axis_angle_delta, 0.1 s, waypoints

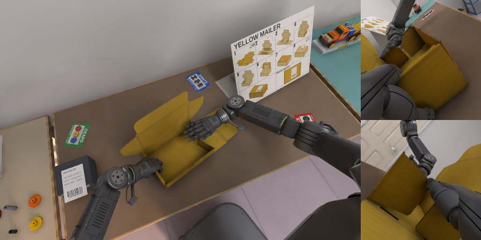R 471 -124 13, 3 63 -78, 8 77 63, 23, tips 38 89 62, 23 121 82, 3 129 85, -15 122 82, -32 103 72. L 456 92 18, -3 -17 -99, -4 99 -17, 8, tips 14 -28 105, 17 -47 104, 4 -50 104, -11 -50 102, -24 -50 92. Base. Camera 245 107 793, 39 -25 -89, -58 -81 -3

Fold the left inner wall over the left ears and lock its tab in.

right position: -0.1 0.0 -1.1; rotation: -0.36 0.93 0.07 1.8; gripper: 2.6; thumb: 0.7 -0.3 0.2; index: -0.1 -0.1 0.0; ring: 0.0 0.0 0.0; little: 0.0 -0.9 0.9
left position: -0.1 0.1 0.3; rotation: -0.64 0.71 0.30 2.2; gripper: 0.0; thumb: -0.1 -0.5 -0.1; index: 0.0 -0.1 0.0; middle: 0.0 0.0 0.0; ring: 0.0 -0.1 0.0; little: 0.1 0.0 0.0
base: 0.0 0.1 0.0
